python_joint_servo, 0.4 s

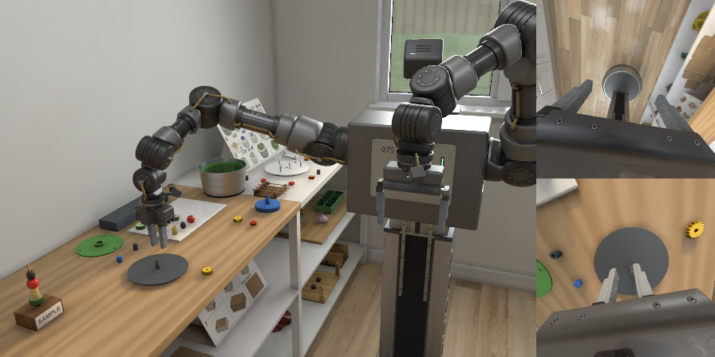R joints -27 112 3 87 -65 21 102, 381 -672 80, -1 0 -100, 7 100 0, 27. L joints 154 -2 -138 105 -26 52 -162, 454 56 301, 0 0 -100, 0 -100 0, 110. Torso joints 726. Base. Camera 1396 199 743, -84 -42 -34, -43 90 -4
right.servo_j([-0.477, 1.954, 0.046, 1.527, -1.131, 0.358, 1.780])
right.gripper.move(0.027)
left.servo_j([2.694, -0.027, -2.411, 1.828, -0.454, 0.902, -2.819])
left.gripper.move(0.110)
torso.move(0.726)
base.move(0.000, 0.000, 0.000)

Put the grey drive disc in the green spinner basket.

right.servo_j([-0.607, 2.002, 0.122, 1.487, -1.070, 0.391, 1.818])
left.servo_j([2.694, -0.026, -2.411, 1.828, -0.454, 0.903, -2.820])
base.move(0.000, 0.000, 0.001)
